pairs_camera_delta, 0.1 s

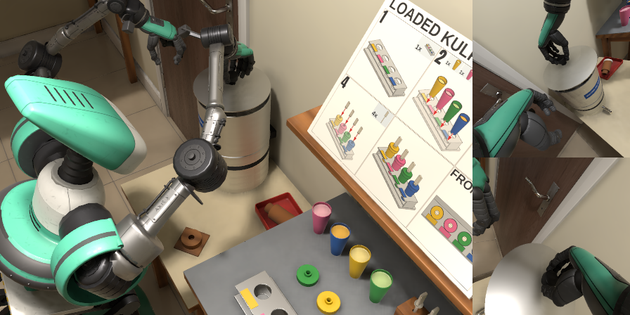R -14 -227 1452, 0 68 73, 43 -66 61, 25, tips 16 26 124, 21 66 125, 5 67 125, -12 61 122, -28 63 109. L -197 -279 1506, 1 69 72, -99 13 -11, 36, tips 15 -21 124, 23 -73 126, 6 -72 125, -10 -40 66, -22 -39 60. Base. Camera 1887, -2 -69 -73

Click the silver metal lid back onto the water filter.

R: position x=+3 y=+3 z=+10 rotation rx=+0.7 ry=+0.4 rz=-0.5 grip=-15 thumb thumb_x=+3 thumb_y=+31 thumb_z=-11 index index_x=-1 index_y=-17 index_z=-6 middle middle_x=+0 middle_y=-14 middle_z=-6 ring ring_x=+0 ring_y=+0 ring_z=+0 little little_x=+0 little_y=+0 little_z=+0 | L: position x=+0 y=+0 z=-1 rotation rx=+0.0 ry=+0.0 rz=+0.0 grip=-1 thumb thumb_x=+0 thumb_y=+0 thumb_z=+0 index index_x=+0 index_y=+0 index_z=+0 middle middle_x=-1 middle_y=+0 middle_z=+0 ring ring_x=+0 ring_y=+0 ring_z=-1 little little_x=+0 little_y=+0 little_z=+0 | base forward=+0 left=+0 turn_left=+0.0
